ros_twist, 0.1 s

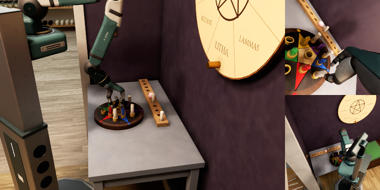R 295 -220 115, -11 -12 -99, 85 -53 -3, 16, tips 15 25 124, 15 69 126, 7 43 73. Base. Camera -519 -1061 782, 68 57 -46, 64 -77 1

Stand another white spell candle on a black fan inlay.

twist: {linear: {x: 0.169, y: -0.182, z: 0.028}, angular: {x: 0.00, y: 0.00, z: 0.00}}
gripper: {position: 0.017}
thumb: {thumb_x: 0.000, thumb_y: 0.000, thumb_z: 0.000}
index: {index_x: 0.000, index_y: 0.000, index_z: 0.000}
middle: {middle_x: 0.000, middle_y: 0.000, middle_z: 0.000}
cmd_vel: {linear: {x: 0.000, y: 0.000}, angular: {z: 0.00}}
